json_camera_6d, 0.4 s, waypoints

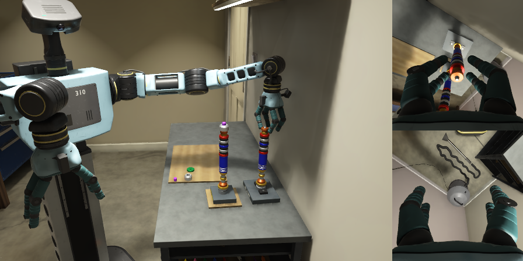R -268 148 588, 2 93 36, 74 -26 62, 112, tips 19 -66 131, 19 66 131, -19 66 131, -19 -66 131. L 270 -14 1056, 3 93 36, 48 31 -82, 34, tips 19 25 131, 19 -25 131, -19 -25 131, -19 25 131. Base. Camera 658, -2 -93 -36
{"right": {"position": [-0.268, 0.148, 0.588], "rotation": [-0.672, -0.258, 0.694, 0.741, -0.257, 0.621], "gripper": 0.112, "thumb": [0.019, -0.066, 0.131], "index": [0.019, 0.066, 0.131], "middle": [-0.019, 0.066, 0.131], "ring": [-0.019, -0.066, 0.131]}, "left": {"position": [0.270, -0.014, 1.056], "rotation": [0.877, -0.196, 0.438, 0.479, 0.308, -0.822], "gripper": 0.034, "thumb": [0.019, 0.025, 0.131], "index": [0.019, -0.025, 0.131], "middle": [-0.019, -0.025, 0.131], "ring": [-0.019, 0.025, 0.131]}, "base": [0.000, 0.000, 0.000]}

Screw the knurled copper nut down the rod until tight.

{"right": {"position": [-0.268, 0.149, 0.588], "rotation": [-0.672, -0.258, 0.694, 0.741, -0.258, 0.620], "gripper": 0.112, "thumb": [0.019, -0.066, 0.131], "index": [0.019, 0.066, 0.131], "middle": [-0.019, 0.066, 0.131], "ring": [-0.019, -0.066, 0.131]}, "left": {"position": [0.256, -0.017, 1.065], "rotation": [0.119, -0.364, 0.924, 0.993, 0.021, -0.120], "gripper": 0.034, "thumb": [0.019, 0.025, 0.132], "index": [0.019, -0.025, 0.132], "middle": [-0.019, -0.026, 0.132], "ring": [-0.019, 0.026, 0.131]}, "base": [0.000, 0.000, 0.000]}
